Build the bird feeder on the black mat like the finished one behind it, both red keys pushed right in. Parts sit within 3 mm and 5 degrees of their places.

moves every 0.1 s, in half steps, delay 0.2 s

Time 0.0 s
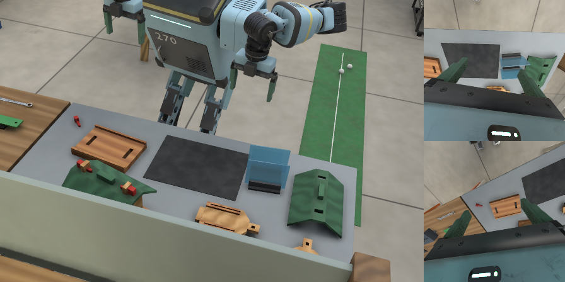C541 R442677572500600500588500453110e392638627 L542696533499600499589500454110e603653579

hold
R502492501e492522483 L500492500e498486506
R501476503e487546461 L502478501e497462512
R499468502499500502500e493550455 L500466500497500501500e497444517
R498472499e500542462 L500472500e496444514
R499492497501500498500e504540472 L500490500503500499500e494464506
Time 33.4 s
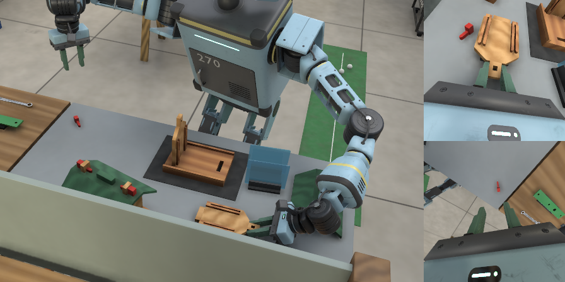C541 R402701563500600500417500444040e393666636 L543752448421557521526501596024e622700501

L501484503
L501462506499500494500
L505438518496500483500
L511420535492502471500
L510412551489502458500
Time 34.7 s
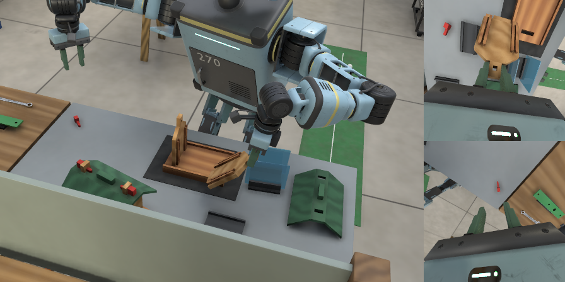C541 R402701563500600500417500444040e393665636 L540711478489599502527501596024e621675499

L449464593484502438500e342382503
L450482587484500443500e340396522
L454504577484500450500e348416539
L468524555489500465500e386444539
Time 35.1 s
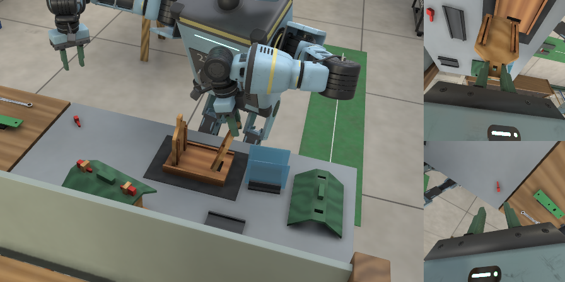C541 R402701563500600500417500444040e393666636 L530703498535593489529500596024e591654494

L485534528496500483500e435470528
L495526508500500496500e473488513
L499512502
hold
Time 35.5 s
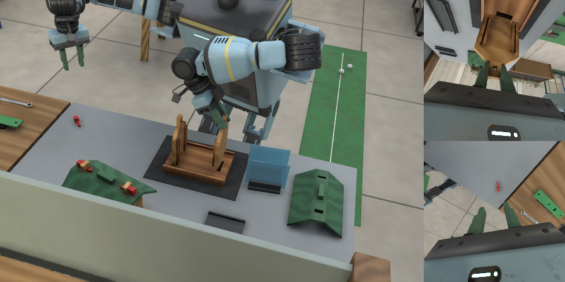C541 R402701563500600500417500444040e393666636 L524707508554582484528500596024e567641501

hold
hold
L502502501
L502506504498498499500
L503510507
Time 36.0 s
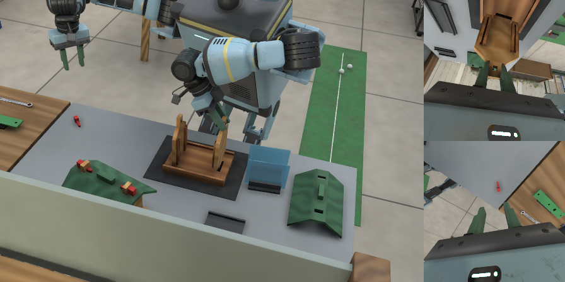C541 R402701563500600500417500444040e393666636 L523709509554582484528500596024e566641502

L503510507
L502510504
L502510501
L500510500
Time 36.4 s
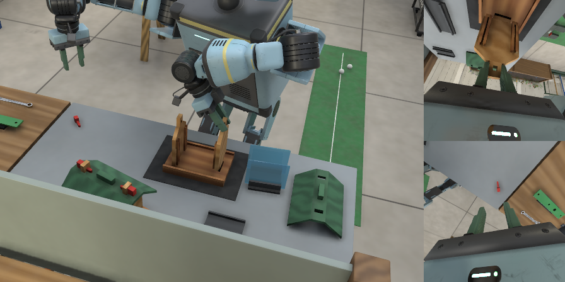C541 R402701563500600500417500444040e393666636 L524711510555582484528500596024e565642502

L500510500
L500512500
L500512500
L500510500
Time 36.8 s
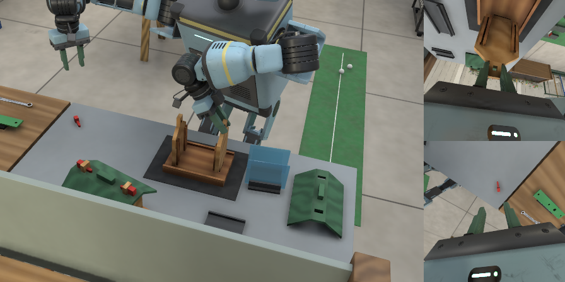C541 R402701563500600500417500444040e393666636 L524713510555582484528500596024e565643501

L500510500
L500510500
L500510500
L500510500
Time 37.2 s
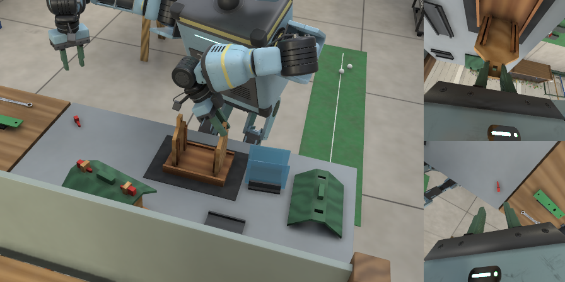C541 R402701563500600500417500444040e393666636 L524716510555582484527500596024e564644501

hold
hold
L500500500
hold
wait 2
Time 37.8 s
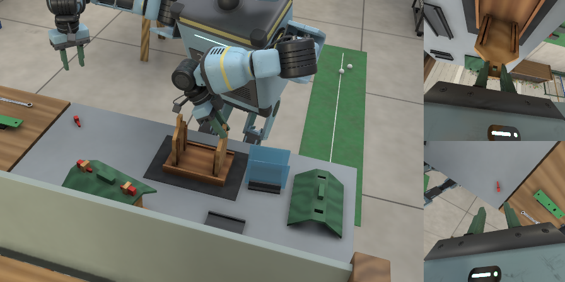C541 R402701563500600500417500444040e393666636 L524717510555582484527500596024e564645500

L500500500500500500514
hold
hold
hold
L497496501
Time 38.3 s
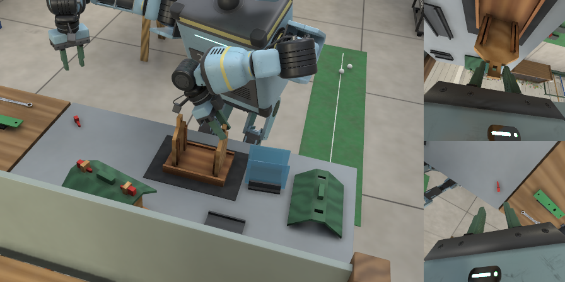C541 R402701563500600500417500444040e393666636 L524717510555582484528500596038e564645500

L487480506
L476458508499500502500
L477432507
L482418505
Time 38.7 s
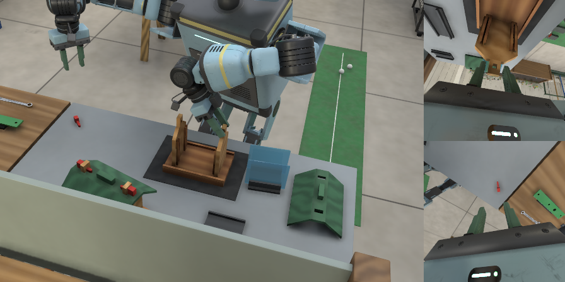C541 R402701563500600500417500444040e393666636 L522714510555582484527500596038e563644501

L491428504
L497450501
L501476498e505486508
L501494498e498492506
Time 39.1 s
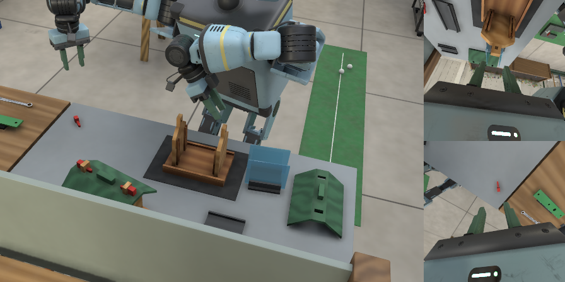C541 R402701563500600500417500444040e393666636 L519699512554582484528501596038e563638505

hold
hold
R500496500 L500496500
R502482501499500502500e498508496 L499484502e502516485
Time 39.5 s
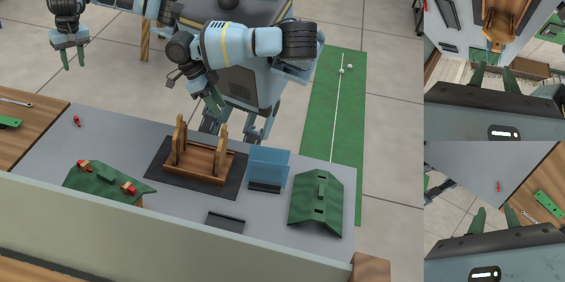C541 R402701563500600500417500444040e393666636 L519697511555582484528501596038e563636506

R502462501497500501500e499508490 L501466503499500502500e506514480
R500450500497500501500e502498489 L502452501e506486494
R500446500e506488487 L500446500497500501500e505462510
R501454503e507484488 L500452500e503460514
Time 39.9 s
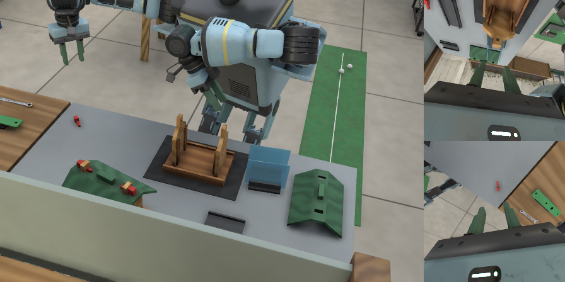C541 R402696563500600499417499444040e393667635 L519693512554582483528501596038e564638503

R499466502e510486492 L500466500e503466514
R499478497e513486494 L500478500503500499500e500470514
R498496496503500499500e512494496 L499496497504500498500e497482512
R499512497e506506494 L498508496
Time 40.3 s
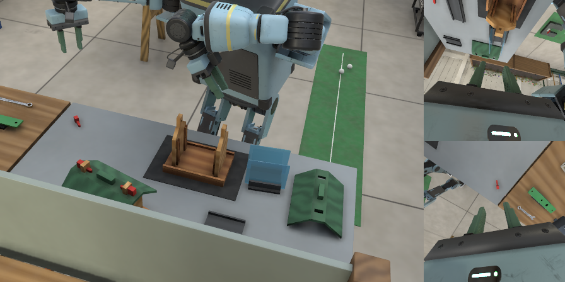C541 R402685563500600499417499444040e394664633 L520682512554582482528503596038e565629506

L498510499
R500498500500500500500
hold
hold
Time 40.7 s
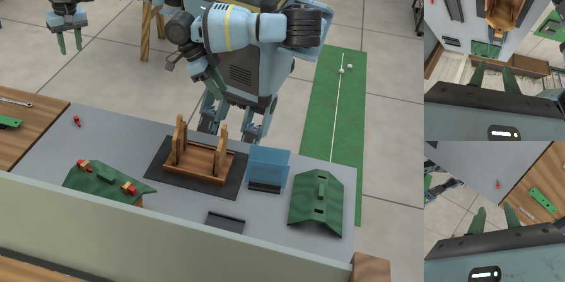C541 R402686562500600500417500444040e396664632 L519682511555582484527500596038e564628507

L509508496502500504500e514498497
L522524488504498509500e536496492
L542544479505496518500e568510479
L560562472507494526500
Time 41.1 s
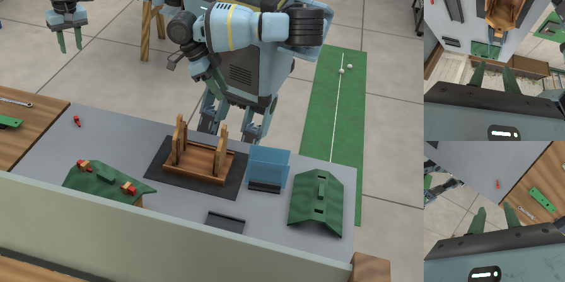C541 R402686563500600500417500444040e396663632 L520683511554583484528500596038e566627507

L572576468509494531500
L577582464509494534500
L577582464509494534500
L575580464508492533500
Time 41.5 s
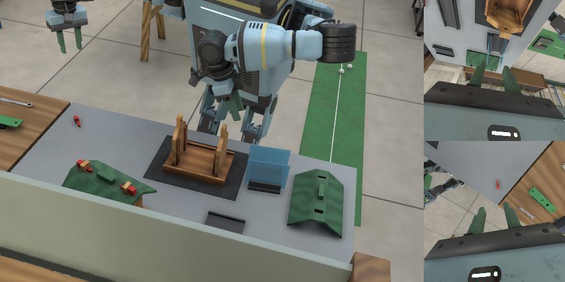C541 R402686563500600500417500444040e396663632 L534698504536593491523500597038e586633502

L571576466506492532500
L568572467507494530500
R500500500 L556558474506496525500
L539540482503496518500
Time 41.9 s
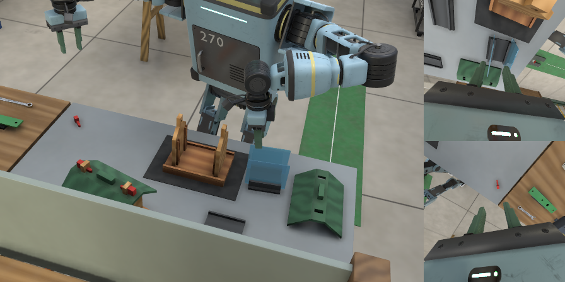C541 R402686563500600500417500444040e396663632 L550715496512599498518500598038e616648503

L521522489501498510500
hold
hold
L500500500
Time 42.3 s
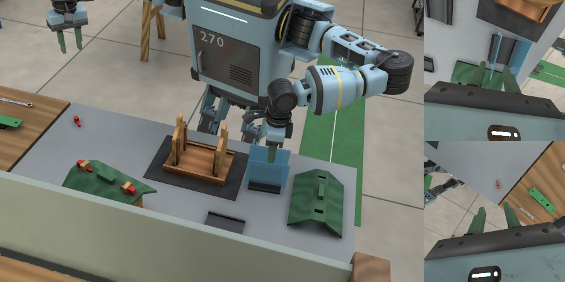C541 R402686563500600500417500444040e396663632 L558723492500600500516500599038e632656509

hold
L500510500
L499526502499498502500e497500498
L498540503
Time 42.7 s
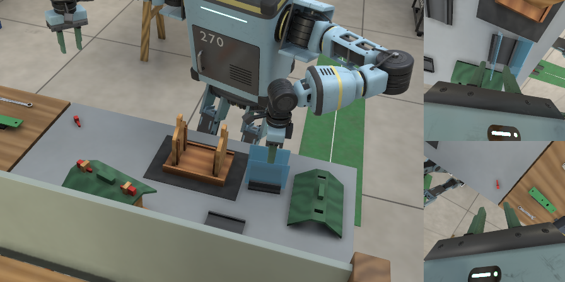C541 R402686563500600500417500444040e396663632 L558723492500600500516500599038e632656509

L498546503
L499544502
L500538500
L500524500
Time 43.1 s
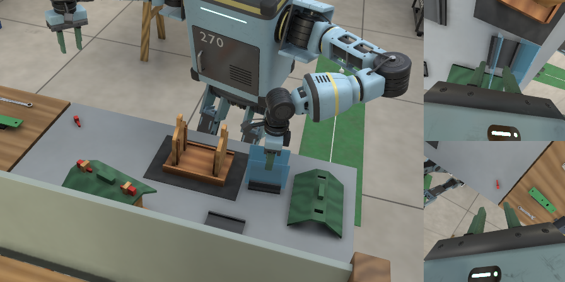C541 R402686563500600500417500444040e396664632 L557732493499600499515501599038e631658508

L500510500499500502500
hold
hold
L500498500500500500462
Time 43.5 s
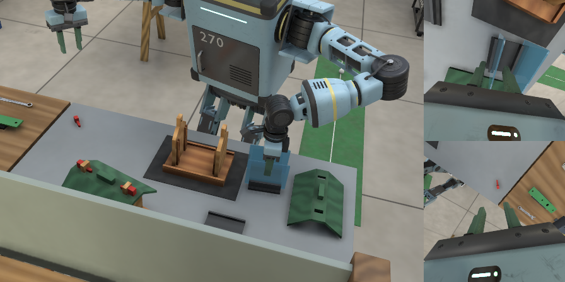C541 R402686563500600500417500444040e396664632 L557736493499600499515501599038e630660508

hold
hold
hold
hold
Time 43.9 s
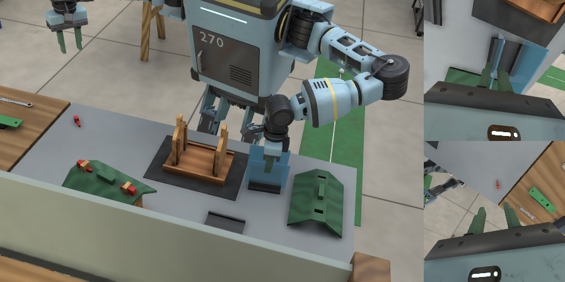C541 R402686563500600500417500444040e396664632 L557736493499600499515501599009e630660508

L500484500
L500460500
L490430501
L476404504e489462498
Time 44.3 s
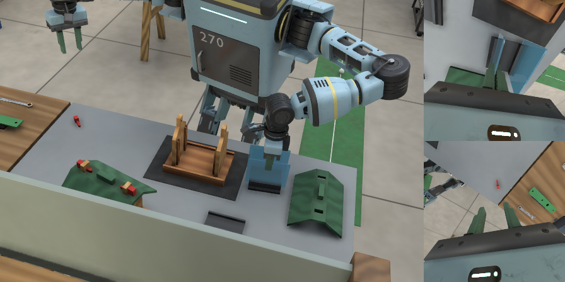C541 R402686563500600500417500444040e396664632 L557734493499600499515501599003e631660508

L460388508501502498500e469450490
L446386511501504498500e457448485
L438388513501506498500e447446483
L434388515e439444485
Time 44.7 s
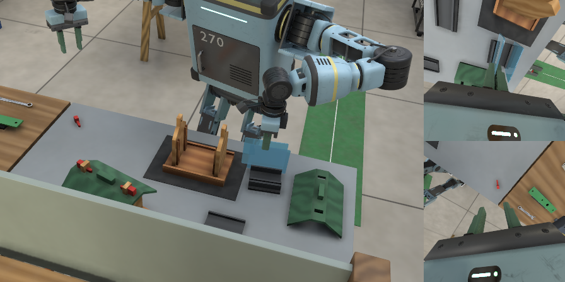C541 R402685563500600500417500444040e396663632 L552715494499600499516501599003e628652508

L423404518500506500500e424446485
L407430520500508500500e410448486
L392466525501508498500e392462484
R498500499 L379488528500508500500e383474488
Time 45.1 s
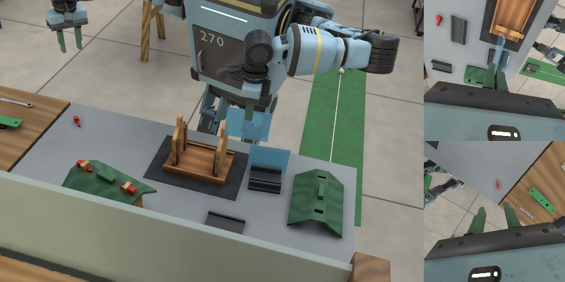C541 R402685563500600500417500444040e396663632 L535690498499600500521501598003e615640504

L381516527499508502500e385490491
L397544525500508500500e397506494
L430556517
L464552508499502502500
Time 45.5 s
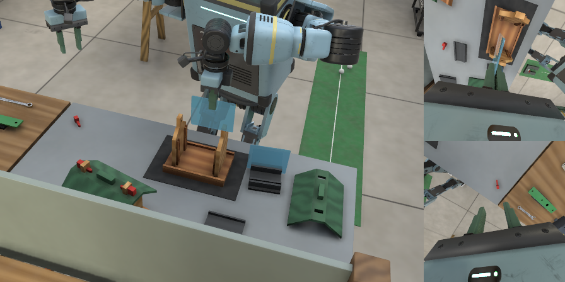C541 R402686563500600500417500444040e396663632 L510690504501600500527500596003e590634501

L490538501
hold
hold
L500500500
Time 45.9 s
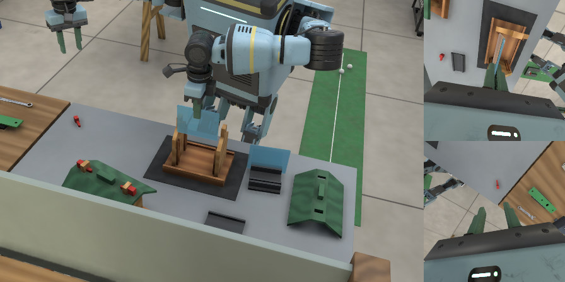C541 R402686563500600500417500444040e396663632 L502699506500600500528500596003e579638500

hold
L502504501
L502508504502500501500
L502510504501500503500
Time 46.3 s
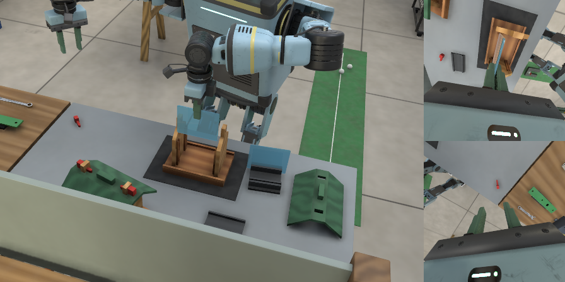C541 R402686563500600500417500444040e396663632 L502699506500600500528500596003e579638500

L501510503501502503500
L502510501
L501510498
L501510498
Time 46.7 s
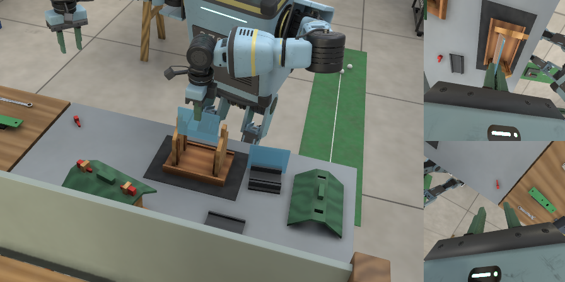C541 R402686563500600500417500444040e396663632 L503701507499600501529500596003e580639500

L500512500
L499512502
L499512502
L500510500
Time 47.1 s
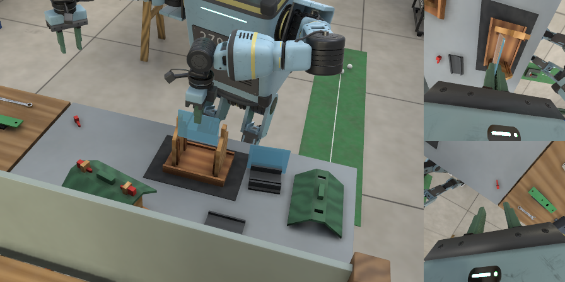C541 R402686563500600500417500444040e396663632 L503704506499600501529500596003e580640499

L500510500
L500510500
L500512500
L500512500
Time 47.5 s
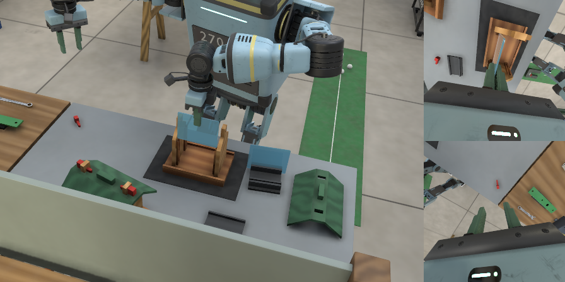C541 R402686563500600500417500444040e396663632 L503706506499600501529500596003e580642499

L500512500
L500510500
L500508500
hold
